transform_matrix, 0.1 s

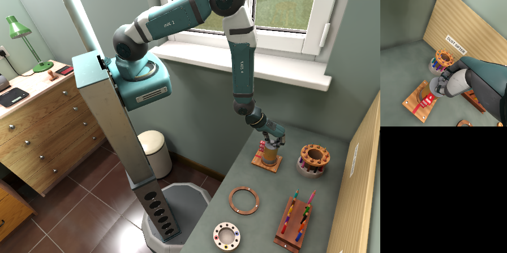R 443 -311 140, 11 8 -99, 61 -79 0, 11, tips 16 33 125, 21 60 126, 3 58 126. Base. Camera -44 -743 850, 23 69 -69, 89 -44 -13
matrix: 0.781 0.614 0.111 0.443 0.609 -0.789 0.085 -0.311 0.139 0.001 -0.990 0.140; gripper: 0.011; thumb: 0.016 0.033 0.125; index: 0.021 0.060 0.126; middle: 0.003 0.058 0.126
base: 0.000 0.000 0.000

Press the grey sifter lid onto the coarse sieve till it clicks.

matrix: 0.786 0.607 0.115 0.440 0.601 -0.794 0.084 -0.310 0.143 0.003 -0.990 0.149; gripper: 0.020; thumb: 0.016 0.026 0.124; index: 0.021 0.068 0.125; middle: 0.003 0.067 0.125
